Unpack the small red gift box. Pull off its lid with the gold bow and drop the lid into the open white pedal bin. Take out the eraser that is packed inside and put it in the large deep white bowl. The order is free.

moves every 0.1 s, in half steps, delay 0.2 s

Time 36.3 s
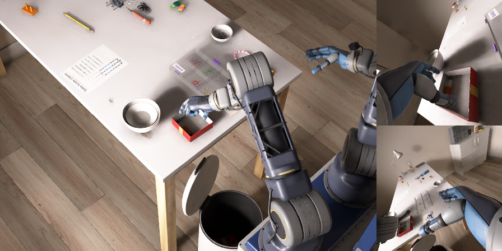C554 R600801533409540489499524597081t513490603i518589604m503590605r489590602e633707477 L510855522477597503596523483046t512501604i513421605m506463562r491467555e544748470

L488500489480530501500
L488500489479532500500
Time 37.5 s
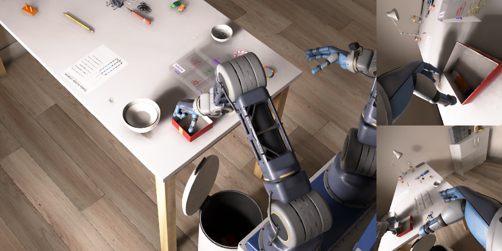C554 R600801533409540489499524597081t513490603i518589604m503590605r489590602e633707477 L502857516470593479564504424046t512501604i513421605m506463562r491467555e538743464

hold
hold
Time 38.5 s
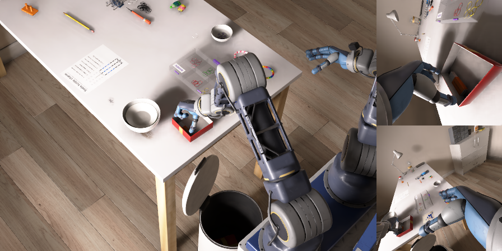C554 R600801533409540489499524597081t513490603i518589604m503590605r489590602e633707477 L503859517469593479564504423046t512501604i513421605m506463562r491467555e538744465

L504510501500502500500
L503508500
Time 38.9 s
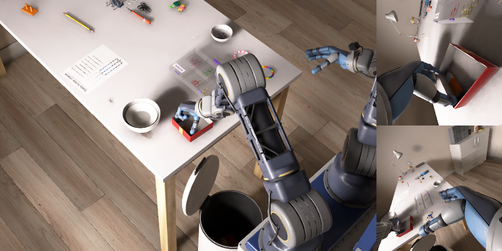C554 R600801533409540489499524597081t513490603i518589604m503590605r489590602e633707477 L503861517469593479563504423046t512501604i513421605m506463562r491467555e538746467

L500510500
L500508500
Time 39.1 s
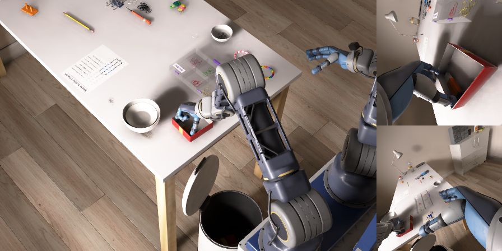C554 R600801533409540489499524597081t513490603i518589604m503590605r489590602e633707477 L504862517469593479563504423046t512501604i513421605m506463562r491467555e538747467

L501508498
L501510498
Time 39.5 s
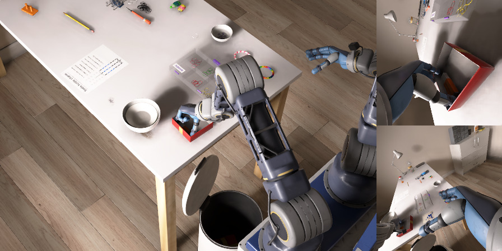C554 R600801533409540489499524597081t513490603i518589604m503590605r489590602e633707477 L504865517469593479563504423046t512501604i513421605m506463562r491467555e538749468

L500512497t501501500
L500508497i500498500
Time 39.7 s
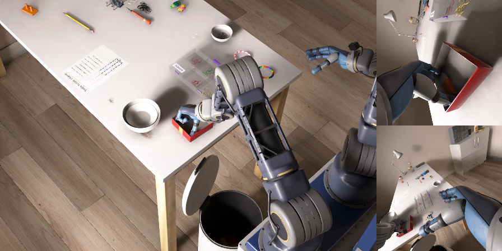C554 R600801533409540489499524597081t513490603i518589604m503590605r489590602e633707477 L504866518469593479563504423044t512499605i513422606m506463562r491467555e537750469

L501502498t501502500
hold
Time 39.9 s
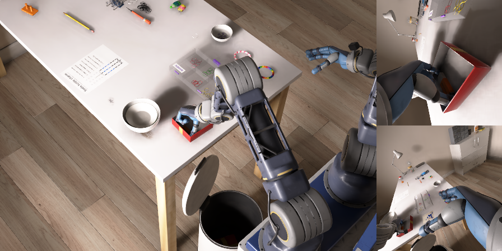C554 R600801533409540489499524597081t513490603i518589604m503590605r489590602e633707477 L503867518469593479563504423044t512499605i513422606m506463562r491467555e537751469

Lt502503500
Li500498499
Lt501497500i500503500
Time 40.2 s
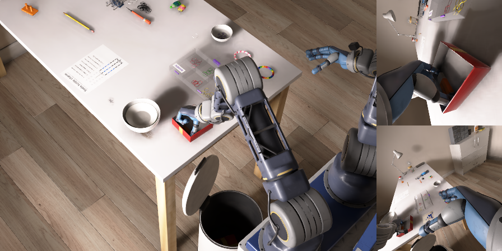C554 R600801533409540489499524597081t513490603i518589604m503590605r489590602e633707477 L504867518469593479563504423044t512499605i512422606m506463562r491467555e537751469

hold
Li500504500
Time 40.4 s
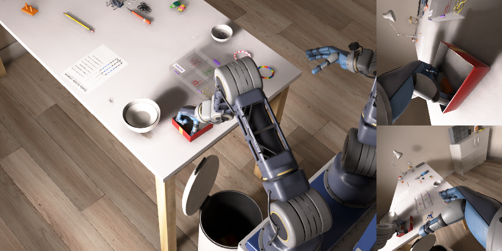C554 R600801533409540489499524597081t513490603i518589604m503590605r489590602e633707477 L504867518469593479563504423045t511500605i512422606m506463562r491467555e537751469

Lt501496500
Li500503500
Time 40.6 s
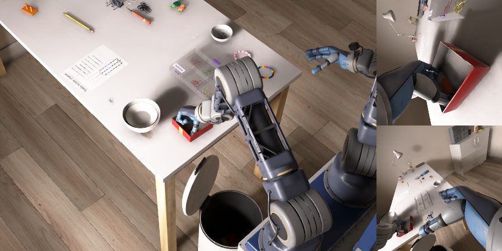C554 R600801533409540489499524597081t513490603i518589604m503590605r489590602e633707477 L504867518469593479563503423043t511499605i513424606m506463562r491467555e537751469

Lt502499500i501500500
Lt502495500i500505500m500500499
Lt502490501i501509500m500500497r500500498
Lt502488501i500511500
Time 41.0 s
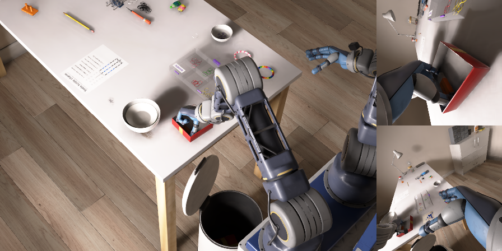C554 R600801533409540489499524597081t513490603i518589604m503590605r489590602e633707477 L504867518469593479563503423041t511498604i513425606m506463562r491467555e537751469

Lt502486500i500511500m500500497r500500497
L500492497m500500497e491498495
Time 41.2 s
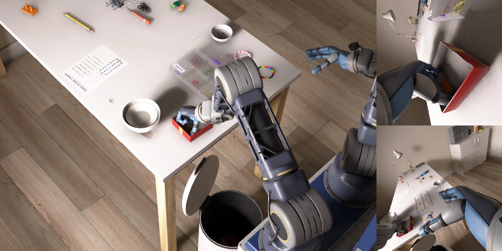C554 R600801533409540489499524597081t513490603i518589604m503590605r489590602e633707477 L504867518469593479563503423040t511498604i513427605m506463561r491467554e537751469

L501480498r500500498e495488490
L503462500t501488500i501512500m500500497r500500498
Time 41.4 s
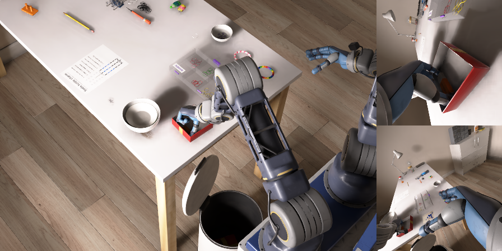C554 R600801533409540489499524597081t513490603i518589604m503590605r489590602e633707477 L504867518469593479563503423039t511497605i512427606m506463559r491467553e537751469

L503446500r500500498
L496432499
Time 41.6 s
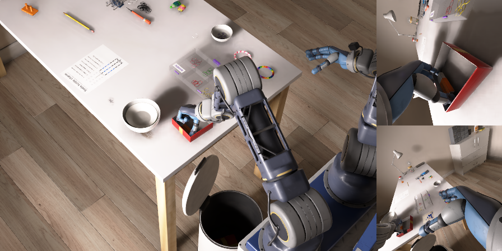C554 R600801533409540489499524597081t513490603i518589604m503590605r489590602e633707477 L504865518469593479563504423039t512496605i512427606m506463557r491467552e536750468

L486426498t500488500m500500498r500499498
L477436499
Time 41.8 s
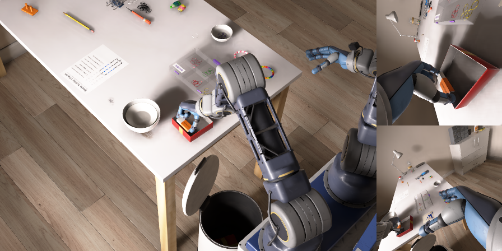C554 R600801533409540489499524597081t513490603i518589604m503590605r489590602e633707477 L504858518469593479563504423039t512496605i513427606m506463556r491467550e538746466

L469456502
L472476502m500499498r500499498
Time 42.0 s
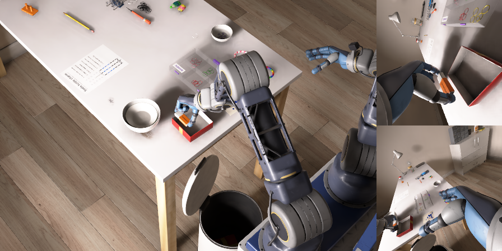C554 R600801533409540489499524597081t513490603i518589604m503590605r489590602e633707477 L502850518469593479563504422039t512496605i513427606m506463555r491466549e539740463

hold
hold
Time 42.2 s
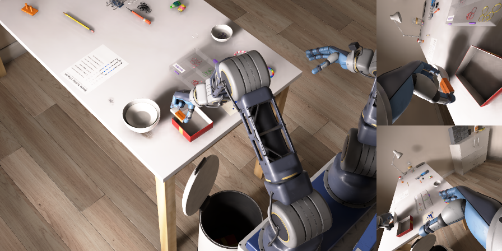C554 R600801533409540489499524597081t513490603i518589604m503590605r489590602e633707477 L498847518469593479563504423039t512496605i513427606m506463554r491466549e539737461

L501498498
hold
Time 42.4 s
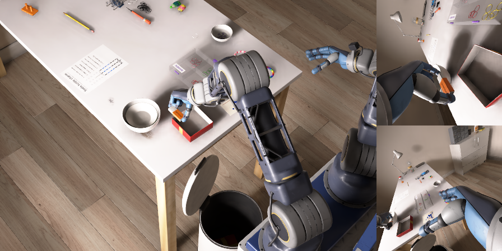C554 R600801533409540489499524597081t513490603i518589604m503590605r489590602e633707477 L497846518469593479563504423039t512496605i513427606m506462553r491465547e539737460

L492498501500504500500
L477496501500512500500
L460494503501522498500
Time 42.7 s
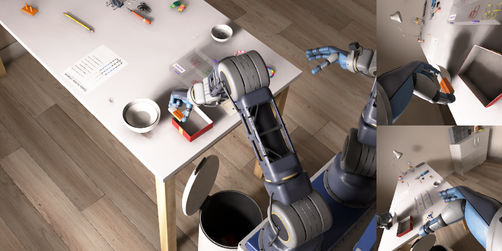C554 R600801533409540489499524597081t513490603i518589604m503590605r489590602e633707477 L497846518469593479563504422039t512496605i513427606m506462553r491465547e539737460

L447494506501532498500t499488500r500499500
L441494507500536500500
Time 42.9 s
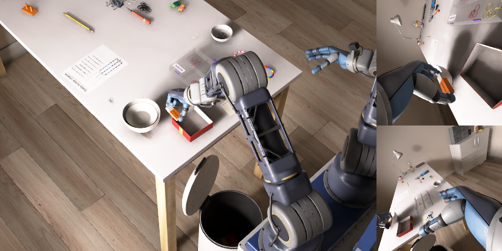C554 R600801533409540489499524597081t513490603i518589604m503590605r489590602e633707477 L494846519468593481558504419039t512496605i513427606m506462553r491465547e537737459

L438492507502536501500
L438492507502538501500
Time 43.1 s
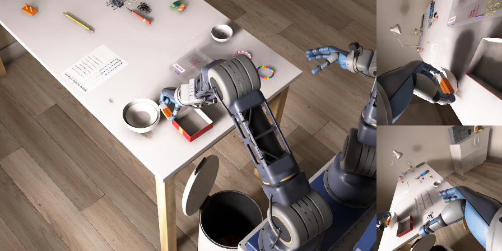C554 R600801533409540489499524597081t513490603i518589604m503590605r489590602e633707477 L487845520466593486547503412039t511496605i513427606m506462553r491464547e533737457

L438496507500538500500
L444504506500534500500
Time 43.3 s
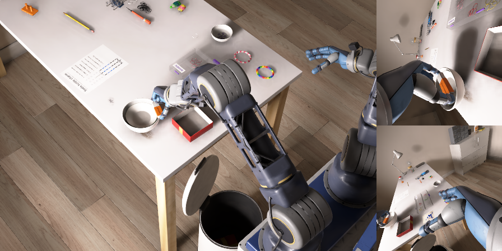C554 R600801533409540489499524597081t513490603i518589604m503590605r489590602e633707477 L480845521464593491534504406039t511496605i513427606m506462553r491464547e527738454

L451518505501530498500
L463534502501522498500
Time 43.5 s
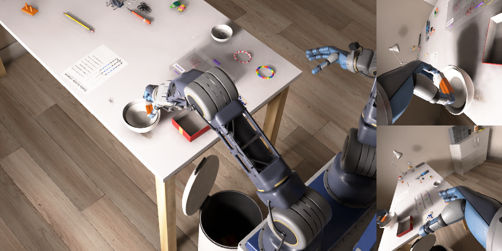C554 R600801533409540489499524597081t513490603i518589604m503590605r489590602e633707477 L473845522463593496520503402039t511496605i513427606m506462553r491464547e520741449

L480544501502510501500
L494542500
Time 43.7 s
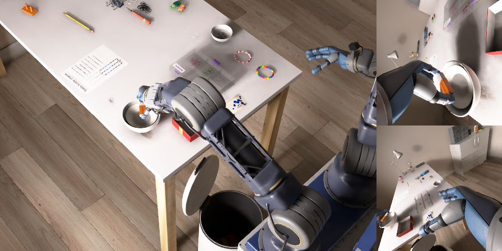C554 R600801533409540489499524597081t513490603i518589604m503590605r489590602e633707477 L468848523463593499510503401039t511496605i513427606m506462553r491464547e512745445

L498530499
L501516498
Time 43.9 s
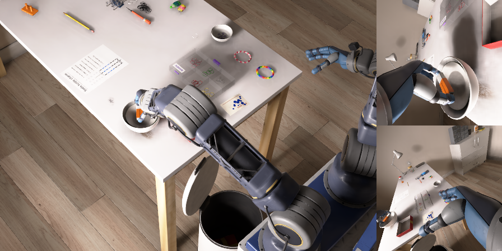C554 R600801533409540489499524597081t513490603i518589604m503590605r489590602e633707477 L467853523463593501507504400039t511496605i513427606m506462553r491464547e508751444

hold
L501500498
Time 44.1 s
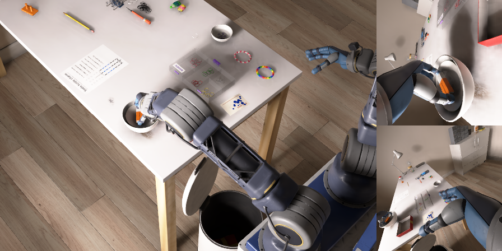C554 R600801533409540489499524597081t513490603i518589604m503590605r489590602e633707477 L467856523463593501507504400039t511496605i513427606m506462553r491464547e506754444

hold
hold
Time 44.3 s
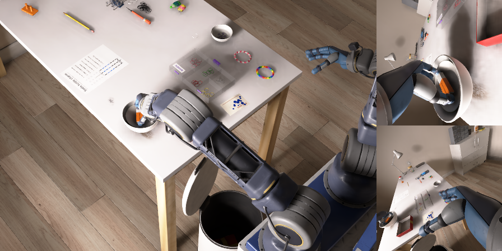C554 R600801533409540489499524597081t513490603i518589604m503590605r489590602e633707477 L467857523462593501507504400039t511496605i513427606m506462553r491464547e505755444

hold
L501496498t501494500i501506500
Lt500499500i501500500
L503494500t500502500i500498500
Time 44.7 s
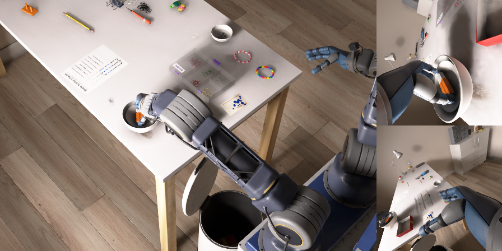C554 R600801533409540489499524597081t513490603i518589604m503590605r489590602e633707477 L467856523462593501508504400039t511496605i513427606m506462553r491464547e505755444

L503488500t500504500i500496500
L501468498
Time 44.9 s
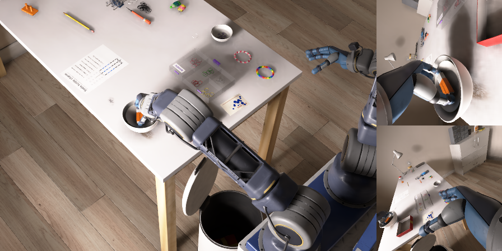C554 R600801533409540489499524597081t513490603i518589604m503590605r489590602e633707477 L467856523463593501508504400041t511498604i513426606m506462553r491464547e505755444

L501444496i500497500
L507420492t501501500i500497500m500501504r500501504
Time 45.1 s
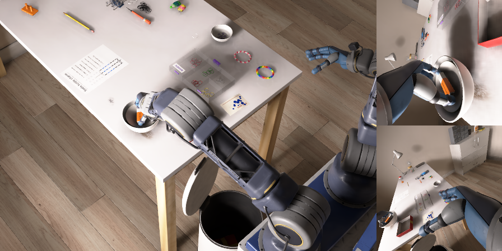C554 R600801533409540489499524597081t513490603i518589604m503590605r489590602e633707477 L467855523463593501508504400044t511500604i513424606m506462553r491464547e506754444

L513404485m500500505r500502505
L526404467i500498500m500500506r500502506
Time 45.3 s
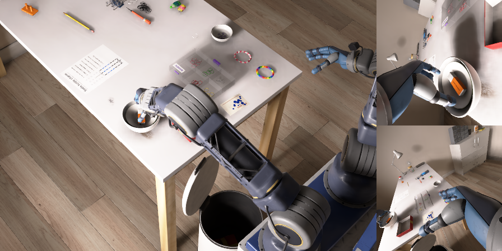C554 R600801533409540489499524597081t513490603i518589604m503590605r489590602e633707477 L467848523462593501508504400046t511501604i513422606m506462553r491464547e508749444

L539416452t501501500m500500505r500501504
L538436454498500499500m500500504r500500503
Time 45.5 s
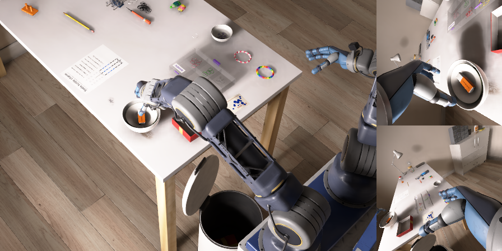C554 R600801533409540489499524597081t513490603i518589604m503590605r489590602e633707477 L469837521462593501507504400047t511501604i513420606m506463556r491465551e513741442

L532454464m500501503r500500502
L517476478
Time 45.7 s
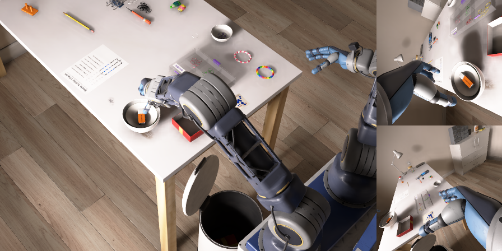C554 R600801533409540489499524597081t513490603i518589604m503590605r489590602e633707477 L473828515462593501508504400048t512502604i513420606m506463559r491466554e517732437

L505492491m500500501
L501498498
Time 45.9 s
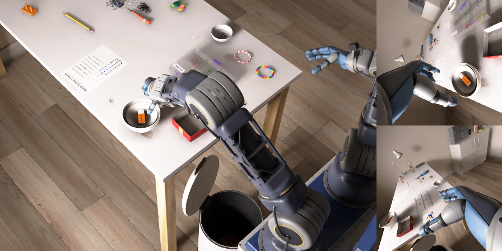C554 R600801533409540489499524597081t513490603i518589604m503590605r489590602e633707477 L476824512463593501507504400048t512502604i513420606m506463561r491466555e521726433

hold
hold
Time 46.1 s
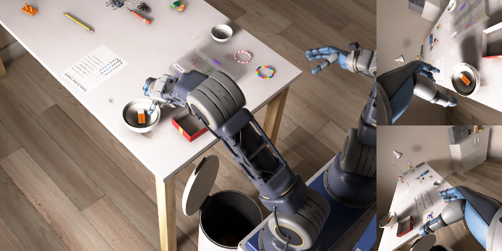C554 R600801533409540489499524597081t513490603i518589604m503590605r489590602e633707477 L476824511463593500507504400048t512502604i513420606m506463562r491466555e521726432

hold
hold
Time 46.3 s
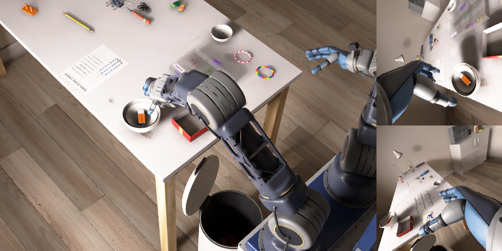C554 R600801533409540489499524597081t513490603i518589604m503590605r489590602e633707477 L476824512463593500507503400048t512502604i513420606m506463562r491466555e521726432

hold
hold
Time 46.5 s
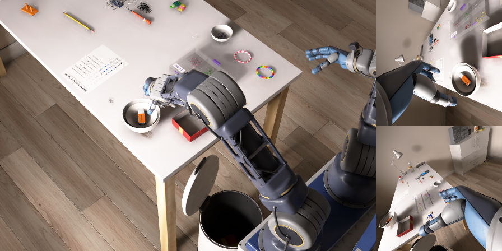C554 R600801533409540489499524597081t513490603i518589604m503590605r489590602e633707477 L476824512463593500507503400048t512502604i513420606m506463562r491466555e521726432

hold
hold
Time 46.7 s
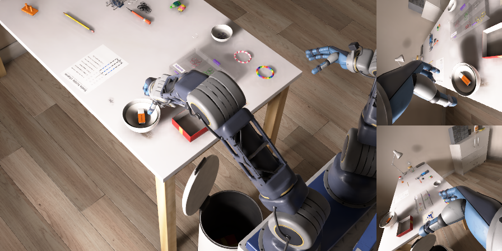C554 R600801533409540489499524597081t513490603i518589604m503590605r489590602e633707477 L476824512463593500507503400048t512502604i513420606m506463562r491466555e521726432

done
